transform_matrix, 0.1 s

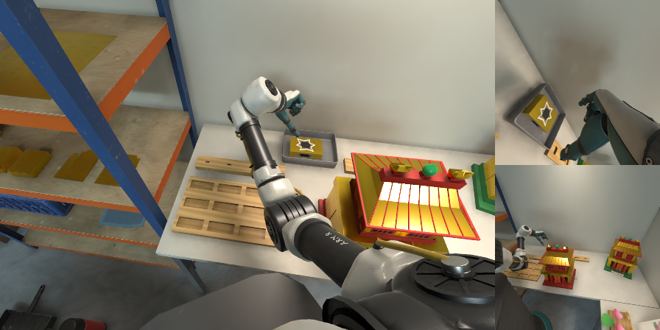R 558 -389 179, -31 -56 -77, 87 -49 0, 64, tips 14 -7 124, 15 100 125, 6 44 74, -10 40 66, -21 39 59. Base. Camera 83 -31 692, 56 -23 -79, -36 -93 1
matrix: 0.377 0.873 -0.311 0.558 0.671 -0.488 -0.558 -0.389 -0.639 0.002 -0.769 0.179; gripper: 0.064; thumb: 0.014 -0.007 0.124; index: 0.015 0.100 0.125; middle: 0.006 0.044 0.074; ring: -0.010 0.040 0.066; little: -0.021 0.039 0.059
base: 0.000 0.000 0.000

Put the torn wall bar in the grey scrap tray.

matrix: 0.376 0.871 -0.315 0.556 0.669 -0.491 -0.558 -0.388 -0.641 0.000 -0.768 0.186; gripper: 0.063; little: -0.021 0.039 0.060
